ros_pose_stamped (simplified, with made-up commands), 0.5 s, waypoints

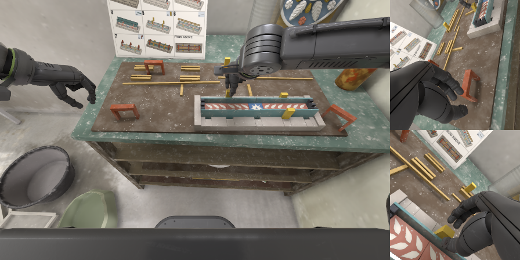R 507 -109 837, -1 1 -100, 100 3 -1, 22, tips 13 22 104, 20 57 105, 6 56 105, -8 34 52, -18 32 47. L 412 280 881, 0 0 -100, -70 71 0, 15, tips 12 -25 105, 20 -53 106, 5 -53 105, -9 -34 55, -18 -33 50. Base. Head 0 56. Camera 124 1 1183, 56 0 -83, 0 -100 0
right_pose: {position: {x: 0.5075, y: -0.1094, z: 0.8372}, orientation: {x: -0.697, y: -0.717, z: 0.000, w: 0.005}}
right_gripper: {position: 0.0217}
right_thumb: {thumb_x: 0.0126, thumb_y: 0.0221, thumb_z: 0.1044}
right_index: {index_x: 0.0199, index_y: 0.0566, index_z: 0.1054}
right_middle: {middle_x: 0.0059, middle_y: 0.0564, middle_z: 0.1050}
right_ring: {ring_x: -0.0079, ring_y: 0.0337, ring_z: 0.0517}
right_little: {little_x: -0.0177, little_y: 0.0325, little_z: 0.0467}
left_pose: {position: {x: 0.4122, y: 0.2804, z: 0.8814}, orientation: {x: 0.381, y: -0.925, z: -0.001, w: 0.001}}
left_gripper: {position: 0.0152}
left_thumb: {thumb_x: 0.0125, thumb_y: -0.0254, thumb_z: 0.1048}
left_index: {index_x: 0.0201, index_y: -0.0533, index_z: 0.1058}
left_middle: {middle_x: 0.0053, middle_y: -0.0529, middle_z: 0.1052}
left_ring: {ring_x: -0.0086, ring_y: -0.0342, ring_z: 0.0551}
left_little: {little_x: -0.0183, little_y: -0.0326, little_z: 0.0501}
base: {forward: 0.0000, left: 0.0000, turn_left: 0.000}
head: {pan: 0.000, tilt: 0.978}

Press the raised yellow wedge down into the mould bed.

right_pose: {position: {x: 0.5268, y: -0.1091, z: 0.8412}, orientation: {x: -0.697, y: -0.717, z: 0.000, w: 0.005}}
right_gripper: {position: 0.0230}
right_thumb: {thumb_x: 0.0127, thumb_y: 0.0217, thumb_z: 0.1044}
right_index: {index_x: 0.0199, index_y: 0.0567, index_z: 0.1054}
right_middle: {middle_x: 0.0049, middle_y: 0.0576, middle_z: 0.1050}
right_ring: {ring_x: -0.0079, ring_y: 0.0337, ring_z: 0.0543}
right_little: {little_x: -0.0177, little_y: 0.0325, little_z: 0.0493}
left_pose: {position: {x: 0.4122, y: 0.2805, z: 0.8813}, orientation: {x: 0.381, y: -0.925, z: -0.001, w: 0.001}}
left_thumb: {thumb_x: 0.0125, thumb_y: -0.0250, thumb_z: 0.1048}
left_index: {index_x: 0.0201, index_y: -0.0534, index_z: 0.1058}
left_middle: {middle_x: 0.0053, middle_y: -0.0534, middle_z: 0.1052}
left_ring: {ring_x: -0.0087, ring_y: -0.0343, ring_z: 0.0546}
left_little: {little_x: -0.0181, little_y: -0.0326, little_z: 0.0502}
